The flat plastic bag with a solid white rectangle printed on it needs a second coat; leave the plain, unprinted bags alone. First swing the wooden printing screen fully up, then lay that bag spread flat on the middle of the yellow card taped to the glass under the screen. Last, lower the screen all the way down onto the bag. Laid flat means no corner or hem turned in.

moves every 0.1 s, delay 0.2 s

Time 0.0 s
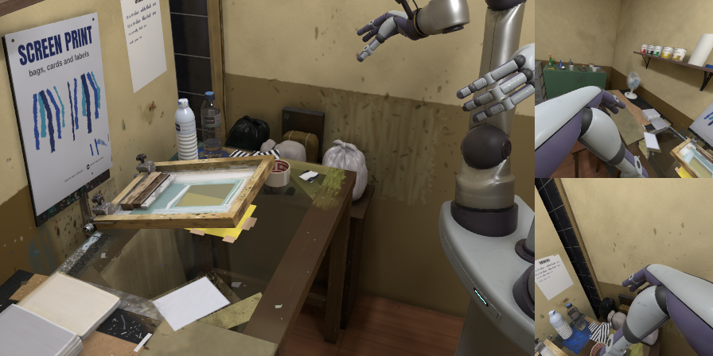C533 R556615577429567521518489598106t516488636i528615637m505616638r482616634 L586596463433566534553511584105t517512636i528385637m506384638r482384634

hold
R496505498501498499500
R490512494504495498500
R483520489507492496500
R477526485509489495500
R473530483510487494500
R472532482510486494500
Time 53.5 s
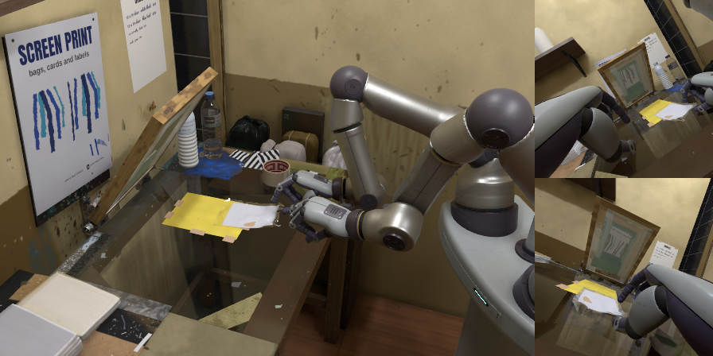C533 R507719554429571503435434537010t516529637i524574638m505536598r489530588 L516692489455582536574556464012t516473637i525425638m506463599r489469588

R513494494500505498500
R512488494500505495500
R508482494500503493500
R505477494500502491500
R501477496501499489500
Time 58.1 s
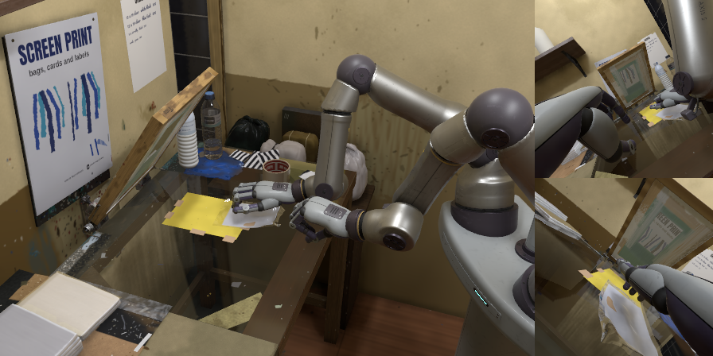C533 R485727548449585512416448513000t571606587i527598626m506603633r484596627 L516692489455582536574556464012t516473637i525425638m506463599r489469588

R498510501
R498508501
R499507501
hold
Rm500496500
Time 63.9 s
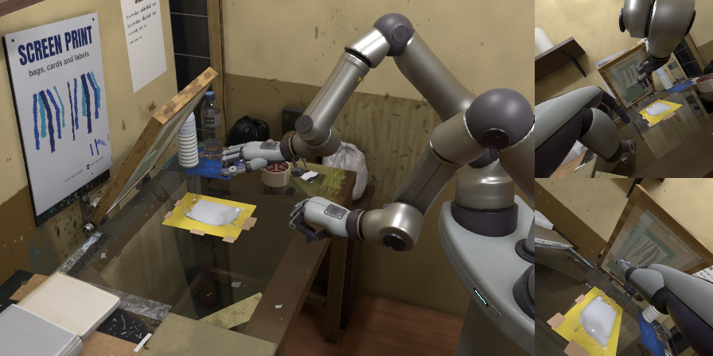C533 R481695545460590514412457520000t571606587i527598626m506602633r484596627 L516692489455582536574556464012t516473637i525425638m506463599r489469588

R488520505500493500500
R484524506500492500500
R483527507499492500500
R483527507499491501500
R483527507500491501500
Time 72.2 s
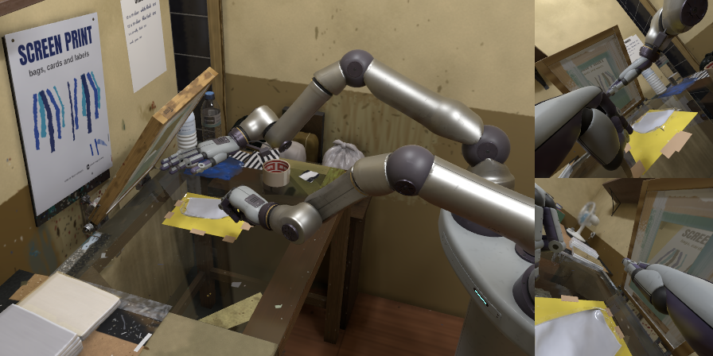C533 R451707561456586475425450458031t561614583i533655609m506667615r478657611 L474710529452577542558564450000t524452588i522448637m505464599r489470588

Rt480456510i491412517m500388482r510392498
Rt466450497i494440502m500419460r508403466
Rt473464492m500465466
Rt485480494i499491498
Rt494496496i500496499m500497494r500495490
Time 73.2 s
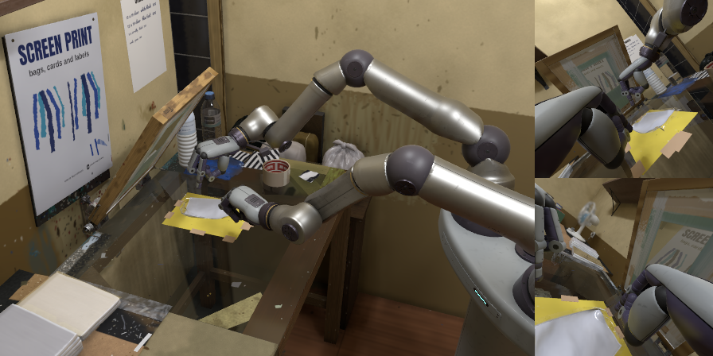C533 R451707562456586476425450458000t524550588i523553637m506537599r489531589 L474710529452577542558564450000t527449590i523438640m505462603r489469589

Lt519454483i506448469m500399480r490389502
Lt503468482i503478480
Lt498484488i501494493m500485489r497469481
Lt498496496i500502501m500503503r499489489
Lt504503501i497524515m500520514r500503501
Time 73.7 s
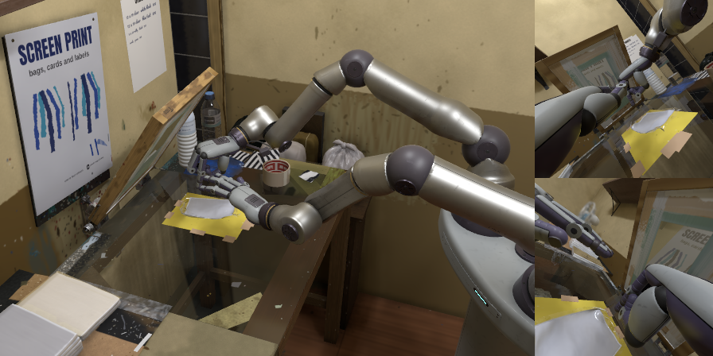C533 R451707561456586476425450458000t524549588i522552637m505536599r489531589 L474710529452577542558564450032t563388583i533344610m505334616r479350617

Lt502504504i496541518m500540517r503526514
Lt506507506i495546512m500549513r504544516
Lt507506503i497532504m500542504r504543510
Lr503534501
Lt503503501i499509499m500510498
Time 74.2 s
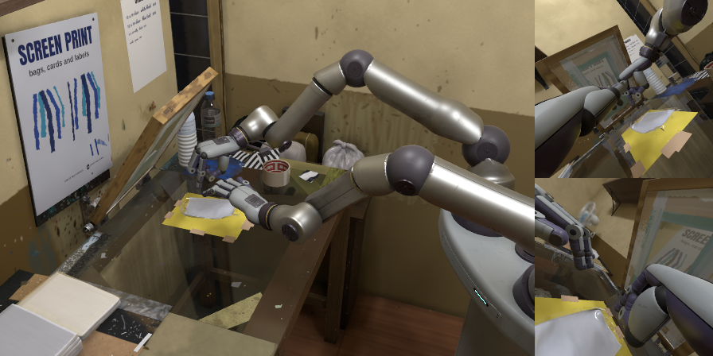C533 R451707561456586476425450458000t524549588i522552637m505536599r489531589 L474710529452577542558564450000t565390585i529383627m505373634r481370626

hold
L500501501500499500500
R498500498 L500504507498497501500i500501499
R496501496 L500509515496495502500
R494502495499500501500 L501514523494492502500
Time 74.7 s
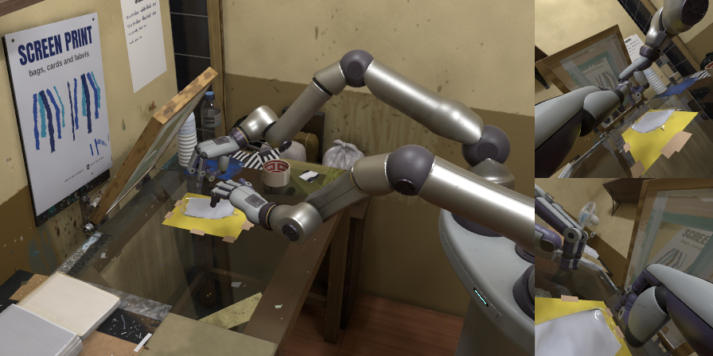C533 R451707561456586476425450458000t524549588i522552637m505536599r489531589 L474710529451577542559564450000t571395587i527402626m506397633r484404627

R492502494 L502518529492490502500
R491502493499500501500 L502519531491490503500
R491501492 L501520530492490503500
R493502494500500501500 L500520526494492502500
R495501496500500502500 L500518521496495501500
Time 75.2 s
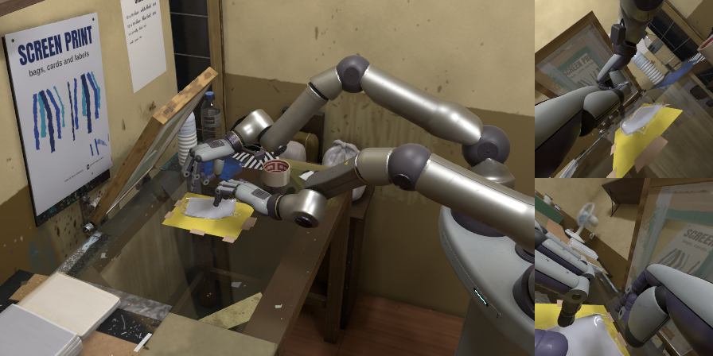C533 R447708558455586474425448458000t524549588i522552637m505536599r489531589 L473719542442579523564561453000t571395587i527402626m506397633r484404627

R497500498 L500515515
R499500499 L499511509499500500500
L499506504
hold
hold
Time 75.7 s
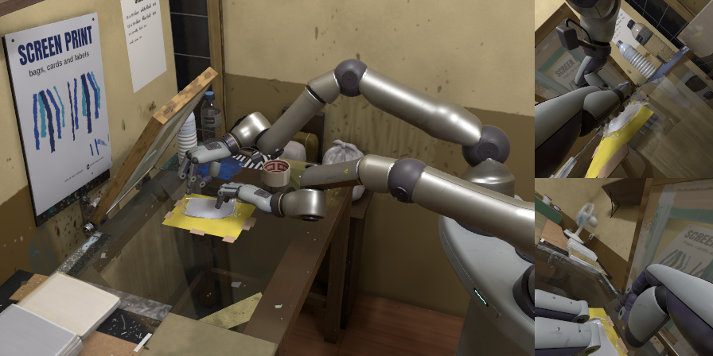C533 R445708557454585474426447458000t524549588i522552637m505536599r489531589 L473727551440579515566559453000t571395587i527402626m505397633r484404627

hold
L500503498500503497500
L501506496499506495500
L500507496499505496500
L500507499500503498500
L500507500
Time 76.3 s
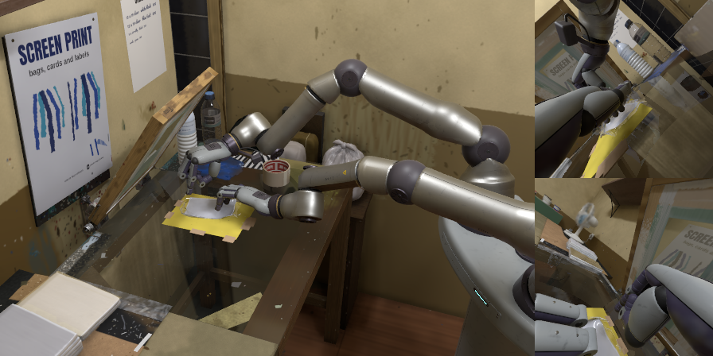C533 R445708556454585474426447458000t524549588i522552637m506536599r489531589 L473729550444581517566556450000t571395587i527402626m506397633r484404627

L500506500
hold
hold
hold
hold
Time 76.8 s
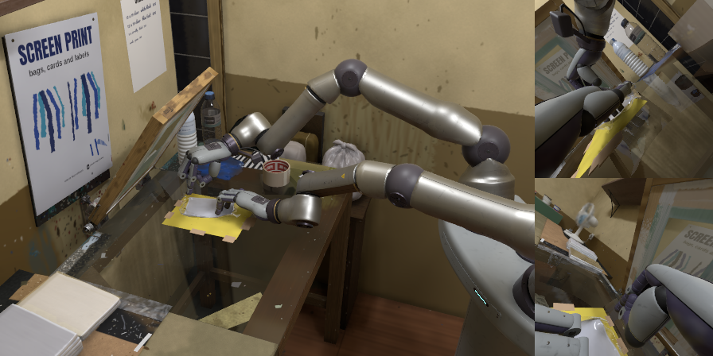C533 R445708557454585474426447458000t524549588i522552637m506536599r489531589 L473732550446582518566555448000t571395587i527402626m505397633r484404627

hold
L501502500
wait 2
L500501497500501499500i500501501m500501500
L499501495500503499500
L498502492499504500500
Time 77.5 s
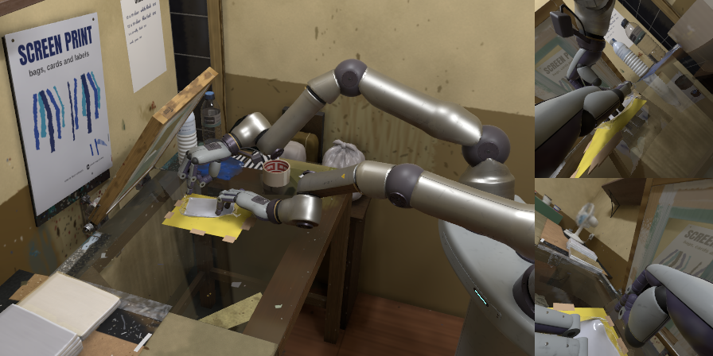C533 R445708557454585474426447458000t524549588i522552637m506536599r489531589 L473732550446582518566555448000t571395587i527401625m505397633r484404627

L499502491499505500500i500502500m500502501
L499502490500506500500
L499502490500506499500i500503500
L498502489500506499500m500502500
L498502489500506500500
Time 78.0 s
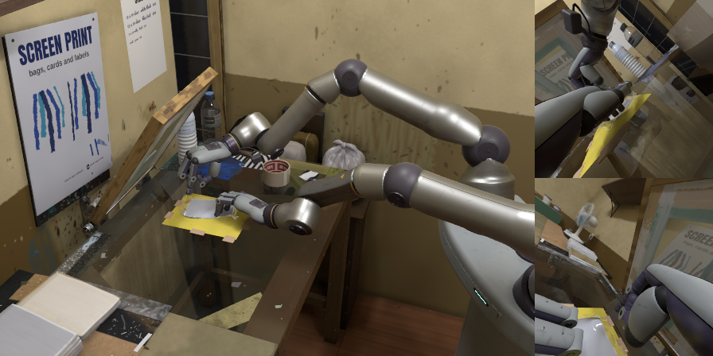C533 R445708557454585474426447458000t524549588i522552637m506536599r489531589 L473732546447582523561555443000t571395587i527401626m506397634r484404627

L498502490500506500500
L498502491500506499500
L498502493500505499500
L499502494500504499500m500502499
hold
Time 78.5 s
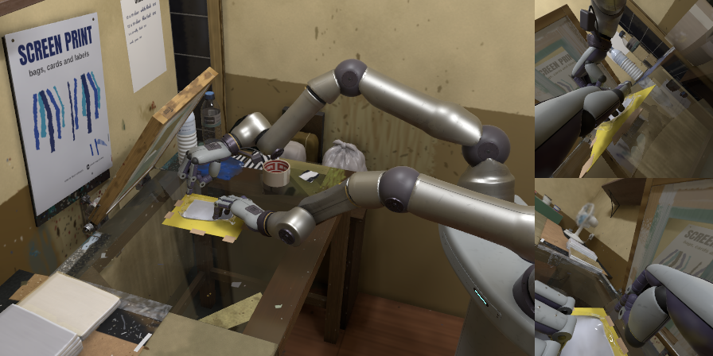C533 R445708557454585474426447458000t524549588i522552637m505536599r489531589 L472732541450582529554555436000t571395587i527402626m506397634r484404627

hold
Li500502499
hold
hold
L500502499m500500501
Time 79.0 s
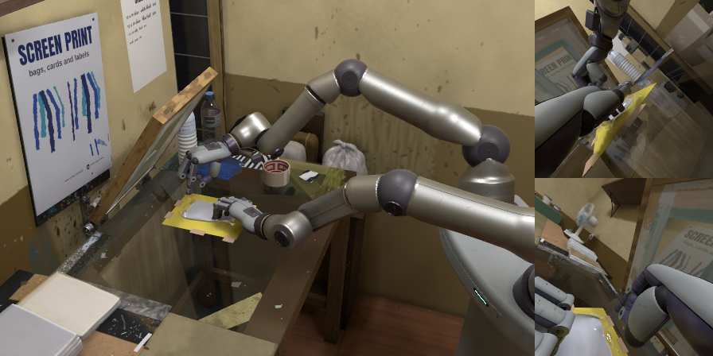C533 R445708557454585474426447458000t524549588i522552637m505536599r489531589 L472732540452582531552555435000t571395587i527402626m506398633r484404627

hold
R501502500 Li500501501
R503507500499500501500
R505514501498501503500
R507519501498501504500
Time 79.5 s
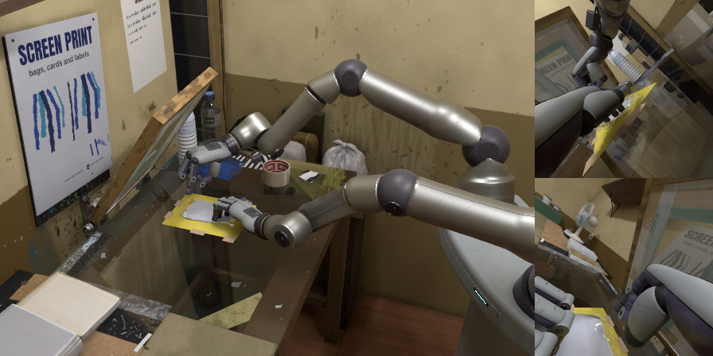C533 R445709557454585474426447458000t524549588i522552637m505536599r489531589 L472732540452582531552555435000t571395587i527403625m506397633r484404627

R508521501498501504500
R506520500498501503500
R504517500499501502500 Li500501500
R502513500 Li500501500
R500510500 Li500500501
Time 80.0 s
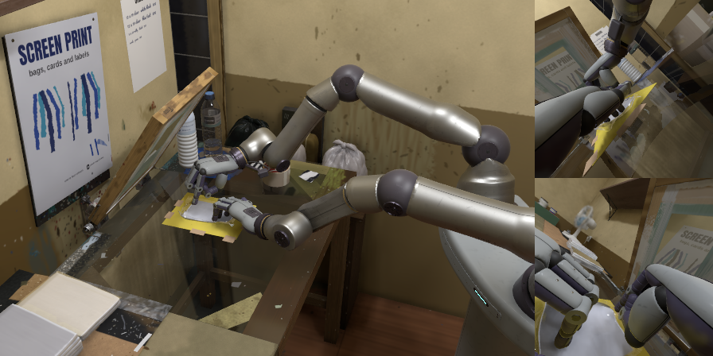C533 R448718556448581472429441461000t524549588i522552637m505536599r489531589 L472732540452582531552555435000t571395587i527403626m505397633r484404627

R497507499 Li500500501
R495505498 Li500500501
R493503497 Li500501500
R491501496 Li500501499m500501499
R490500496
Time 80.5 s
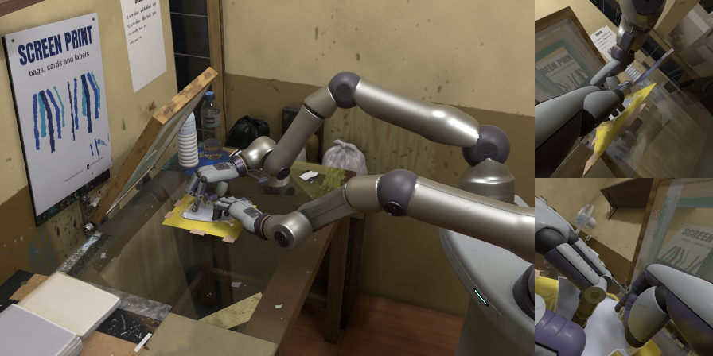C533 R448723556447580472429440462000t524549588i522552637m505536599r489531589 L472732540452582531552555435000t571395587i527402626m506397633r484404627

R491500497
R491500497 L500502500
R491500496499501501500
R491500496 Lm500501501
R491500496500501500500
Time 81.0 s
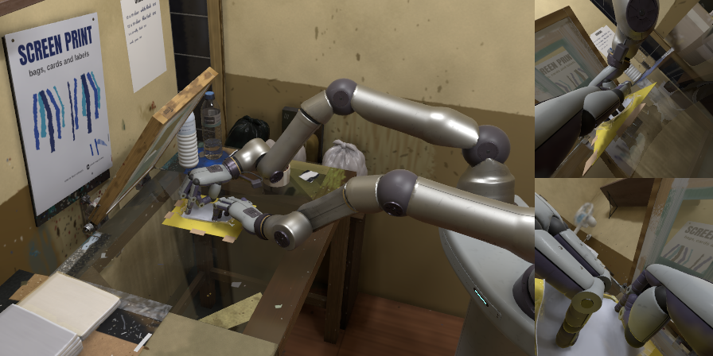C533 R443723554448580472429441462000t524549588i522552637m506536599r489531589 L472732540452582531552555435000t571395587i527402626m505397633r484404627

R491500496
R491500496500501500500
R491500496500502500500
R490500496
R490499497 Li500502501
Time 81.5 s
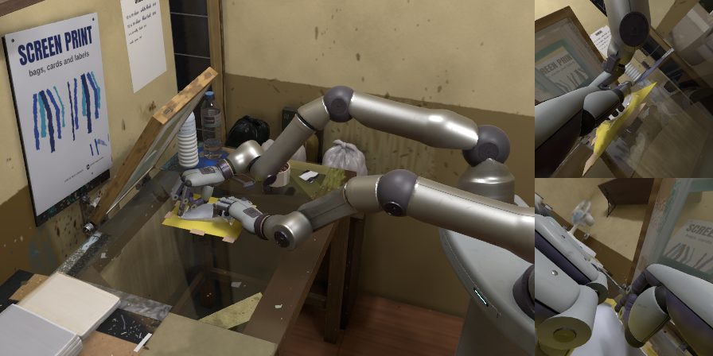C533 R437723552447580472429440463000t524549588i522552637m505536599r489531589 L472732540452582531552555435000t571395587i527402625m505397633r484404627

R491500496500501500500
R491500496
R491499496500501501500
R492497497
R494493498500501500500 Li500501500
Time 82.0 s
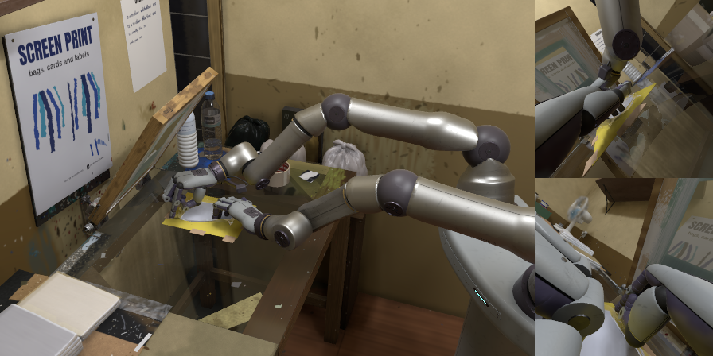C533 R432723550447580473428440465000t524549588i522552637m505536599r489531589 L472732540452582531552555435000t571395587i527402626m505397633r484404627

R497489501
R500485502
R506483504500499500500
R510483506
R509485507500499500500
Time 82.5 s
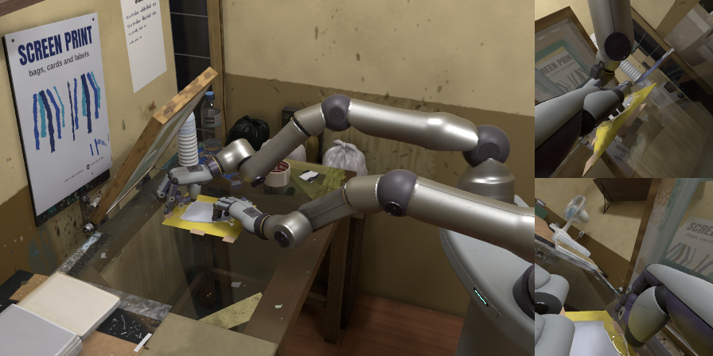C533 R430719550446580474428440466000t524549588i522552637m505536599r489531589 L472732540452582531552555435000t571395587i527402626m506397633r484404627

R507489505
R504495502
hold
R500500500
hold
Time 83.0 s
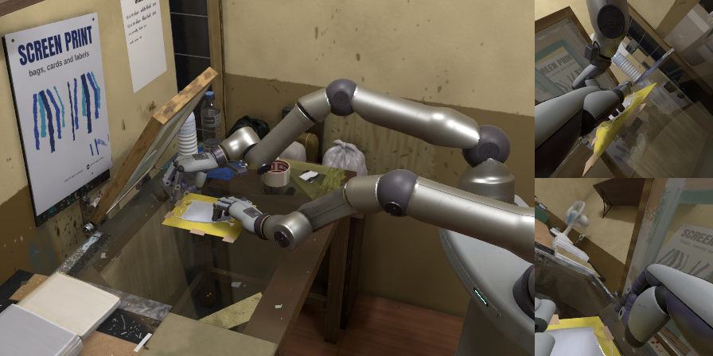C533 R434712552446580473428440465000t524549588i522552637m506536599r489531589 L472732540452582531552555435000t571395587i527402626m505397633r484404627

R502501501
R508504504
R514507507500499500500 Li500501499m500501499
R519510509
R521512509500499500500
R518512508 Li500501500m500501500
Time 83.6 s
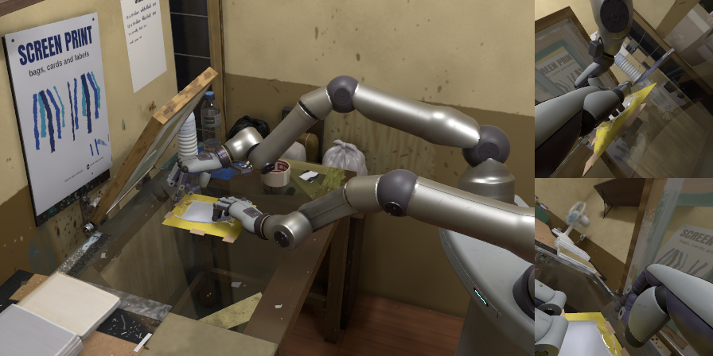C533 R437713554446580473429440464000t524549588i522552637m505536599r489531589 L472732540452582531552555435000t571395587i527402626m505397633r484404627

R514513506
R508512503 Li500501501m500501501
R504512502
R500511501
R497508501
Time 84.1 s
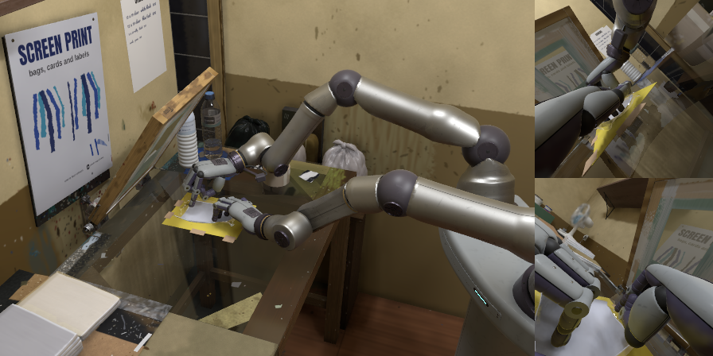C533 R446720557446580473429440464000t524549588i522552637m506536599r489531589 L472732540452582531552555435000t571395587i527402625m506397633r484404627

R494504502
R491501503
R490501503
R490500503
R489499503500501500500
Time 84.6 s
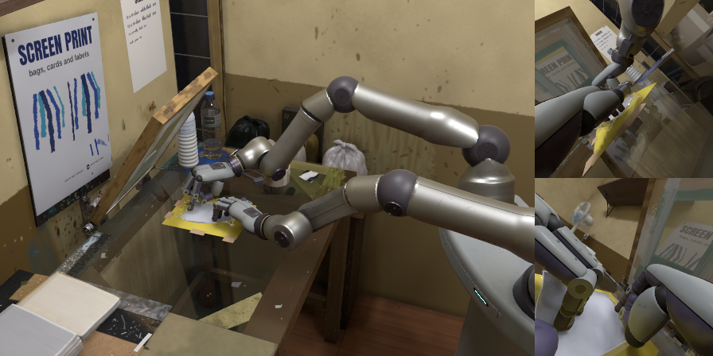C533 R444723558447580472429440464000t524549588i522552637m505536599r489531589 L472732540452582531552555435000t571395587i527402626m505397633r484404627

R489500503
R490500502500501500500
R490500503
R489500503500501501500
R489499504
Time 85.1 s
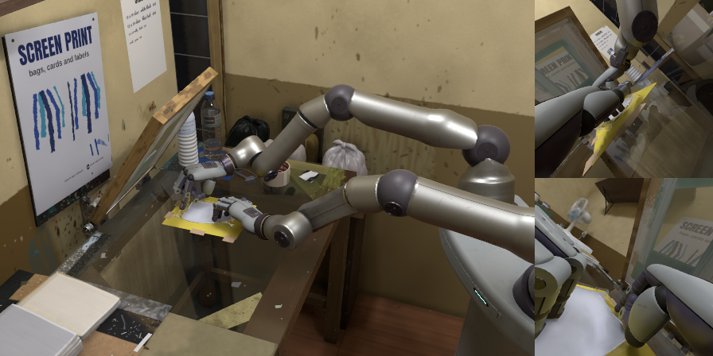C533 R439723560447580473428440464000t524549588i522552637m506536599r489531589 L472732540452582531552555435000t571395587i527402626m505397633r484404627

R491496503500501500500
R494492502
R498487501
R503484501
R508482501
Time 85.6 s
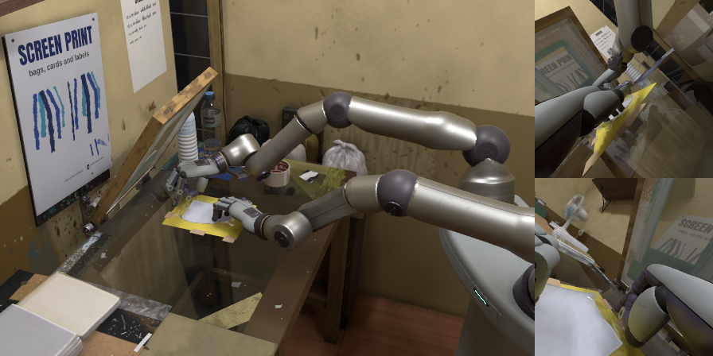C533 R433722562446580474428440465000t524549588i522552637m505536599r489531589 L472732540452582531552555435000t571395587i527402626m505397633r484404627

R511481501
R510484501
R508488501
hold
R501498500
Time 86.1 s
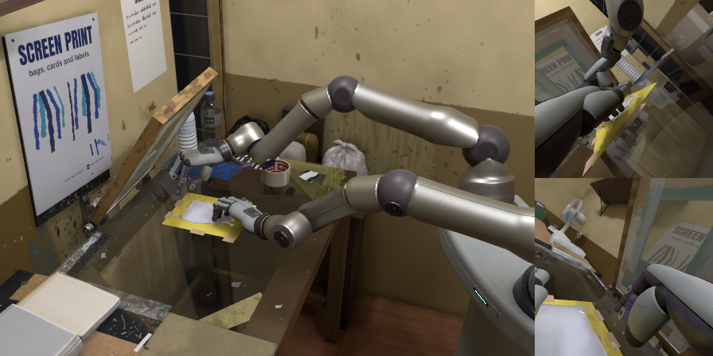C533 R437713562446580474428440466000t524549588i522552637m506536599r489531589 L472732540452582531552555435000t571395587i527402626m505397633r484404627

hold
R500500500
L500501500
L500499500
R501500500 L501495500
R505498500501500499500 L501490499
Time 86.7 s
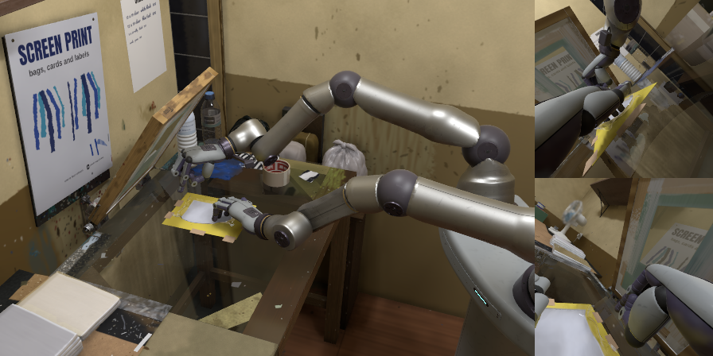C533 R438711562446580474428440465000t524549588i522552637m506536599r489531589 L472732540452582531552555435000t571395587i527402626m506397633r484404627

R509496501501500498500 L502485497i500499500
R512494501501499497500 L504481494m500499500
R515495501502499497500 L507480491499500500500
R517493501502499497500 L510481485498499499500
R518493500502498496500 L513483481497498497500
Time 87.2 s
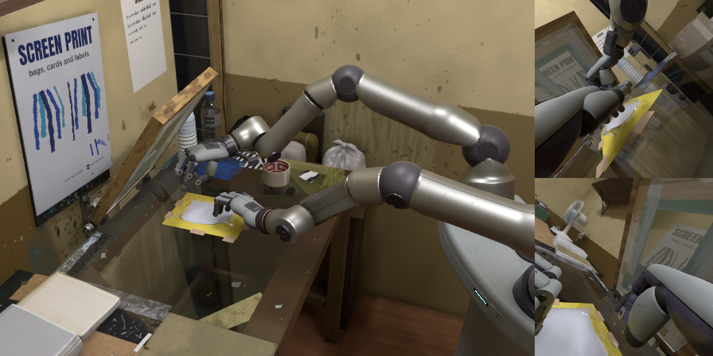C533 R442709562448582475427442464000t524549588i522552637m506536599r489531589 L473726538452582530552555435000t571395587i527402626m506398633r484404627

R518493501502498496500 L515484478497498497500
R516494501501499496500 L515486478497498497500
R513495500501499497500 L512488480497498497500
R509497500501499498500 L509492485497498497500
R504498500 L505496492
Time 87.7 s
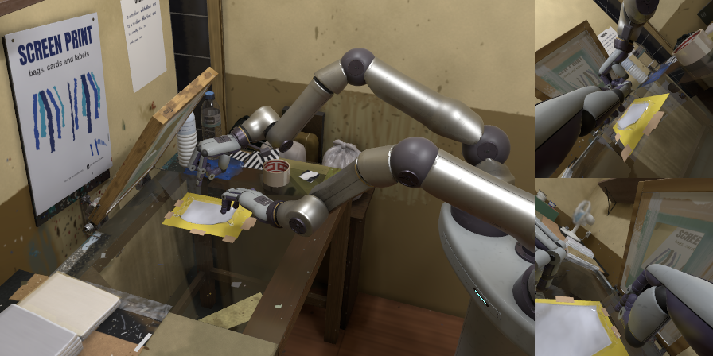C533 R451706563454585476424448461000t524549588i522552637m505536599r489531589 L480716528454585525556550434000t571395587i527402626m506397633r484404627

R501499500500500499500
hold
hold
hold
hold
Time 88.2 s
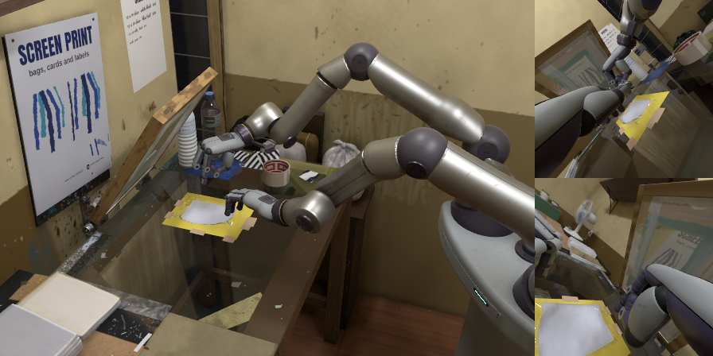C533 R454705563456587477423450460000t524549588i522552637m506536599r489531589 L483714524455587522558547434000t571395587i527402626m506397633r484404627

L499500501
hold
hold
R499507497500497500500 L497502504501499500500
R497514493500493501500 L493505510503499500500
R496519490499490501500 L491508515504498500500
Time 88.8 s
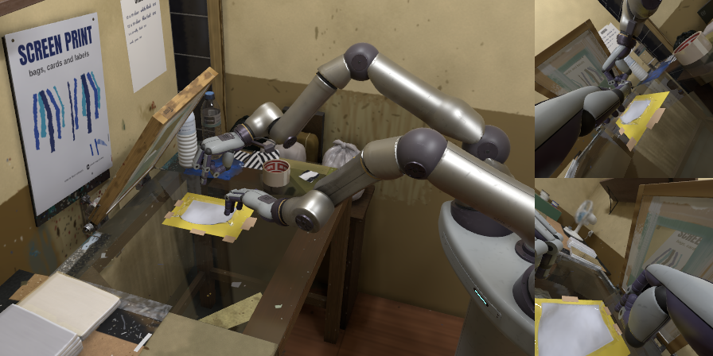C533 R454705563456587477423450460000t524549588i522552637m506536599r489531589 L483714524456587522559547434000t571395587i527402626m505397633r484404627

R496520488499489502500 L490510517504497500500
R496523489499489502500 L489510518504497500500
R496522489498490501500 L488510518505497500500
R497520492499493501500 L488510518505497500500
R498517495 L489511517504498500500
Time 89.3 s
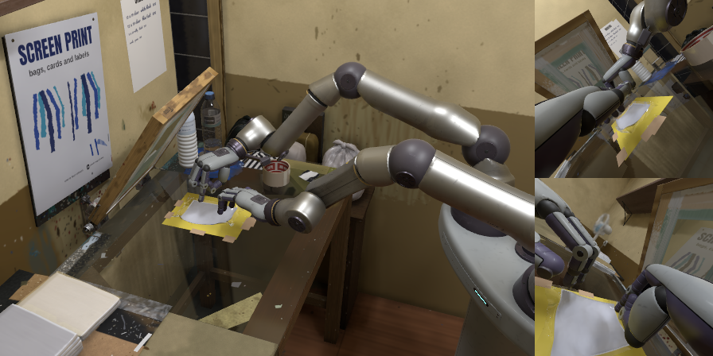C533 R452716557459585468433448446000t524549588i522552637m505536599r489531589 L477719533455585526562551440000t571395587i527402626m505397633r484404627

R499512498499499500500 L492511513503499501500
R500509499 L494512509502499501500
R500506500 L495511506
R500505500 L497509504
L499505502
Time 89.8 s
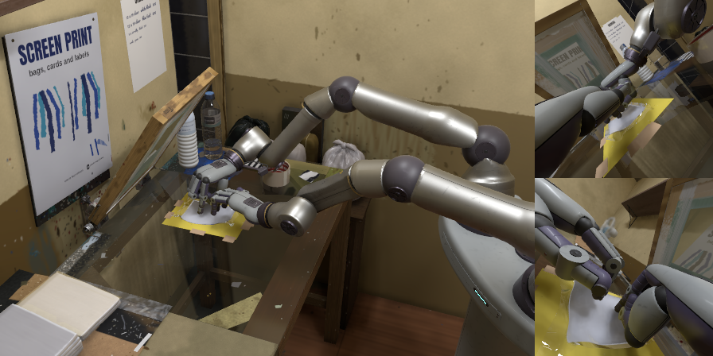C533 R451723555461585465436447444000t524549588i522552637m506536599r489531589 L472725540454584530564555445000t571395587i527402626m506397633r484404627

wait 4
R500501499
R500503499
hold
hold
L499503500
L500505500
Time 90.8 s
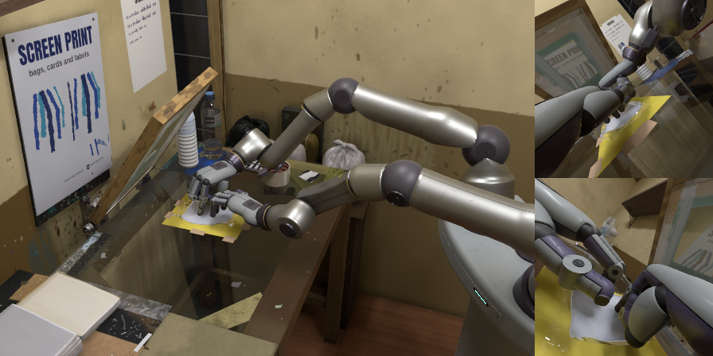C533 R451724555460585465436447444000t524549588i522552637m506536599r489531589 L471727541454583530563555445000t571395587i527402626m506397633r484404627

L501507499
L502508499
L504507498
L506504497
Ri500499500 L508501495
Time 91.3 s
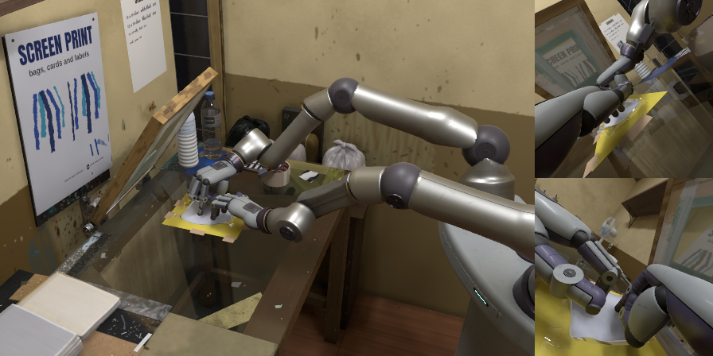C533 R451724555460585465436447444000t524549588i522552637m506536599r489531589 L472730541454583530563555445000t571395587i527402626m506397633r484404627

L509500495
L509500495
L509500496
L509500496
L510501495
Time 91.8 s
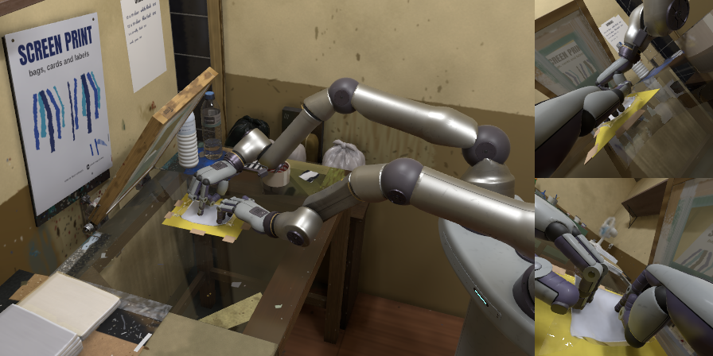C533 R451724555460585465436447444000t524549588i522552637m506536599r489531589 L476731539454583530563555445000t571395587i527402626m505397633r484404627

L510500495
L509500495
L509501495
L509500495
L510500496
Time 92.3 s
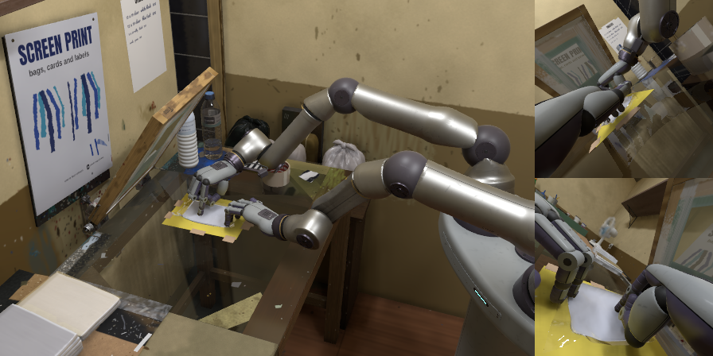C533 R451724555460585465436447444000t524549588i522552637m506536599r489531589 L482731536454583530563555445000t571395587i527402626m505397633r484404627

L510500496
L509501495
L509500495
L509500495
L509498496
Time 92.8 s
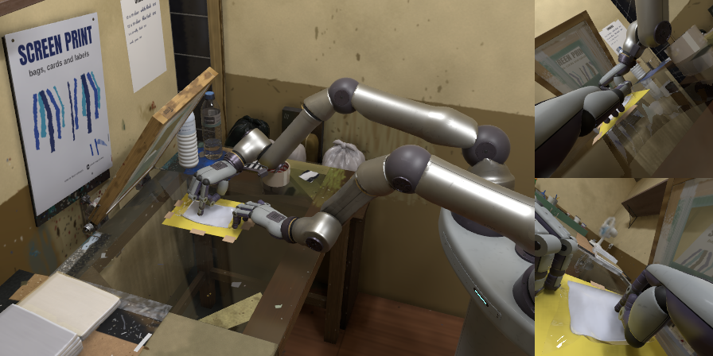C533 R451724555460585465436447444000t524549588i522552637m506536599r489531589 L487731533454583530563555446000t571395587i527402626m506397633r484404627

L508494496
L506490495
L503487495499501499500
L499484494499502498500
L494482493498503497500
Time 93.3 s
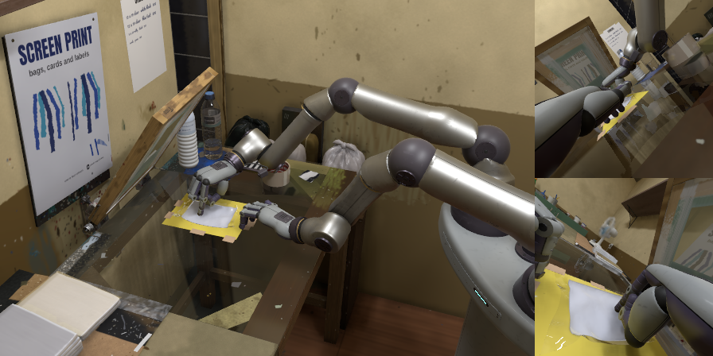C533 R451724555460585465436447444000t524549588i522552637m506536599r489531589 L491729531454583530563555445000t571395587i527402626m505397633r484404627

L490480492497504497500
L490482492498503497500
L492486493498503497500
L496493497
L498497499
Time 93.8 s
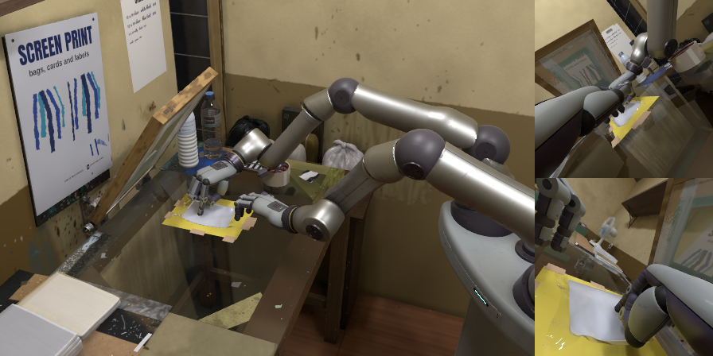C533 R451724555460585465436447444000t524549588i522552637m506536599r489531589 L489720527458586529563550440000t571395587i527402626m505397633r484404627

hold
hold
L499505505501499501500
L497509511501498501500
L495512515501498502500
L494514517502497503500
